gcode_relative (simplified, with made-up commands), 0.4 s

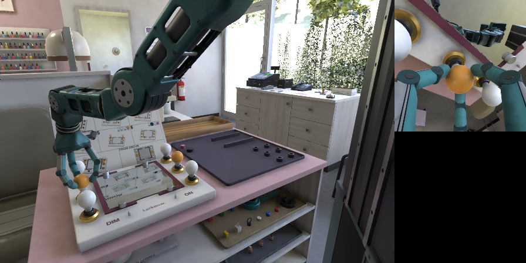R 587 -98 94, -23 11 -97, -87 43 25, 39, tips 0 -27 153, 23 13 152, -25 15 152. Base. Camera 64 347 427, 32 -90 -30, -95 -32 -2

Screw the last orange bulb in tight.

G91 G1 X-1.9 Y-0.2 Z-0.5 A0.1 B0.1 C-42.2 S23.8
M100 (thumb) 0.0 1.5 -1.0
M100 (index) -1.0 -1.1 -1.2
M100 (middle) 1.1 -0.6 -0.8
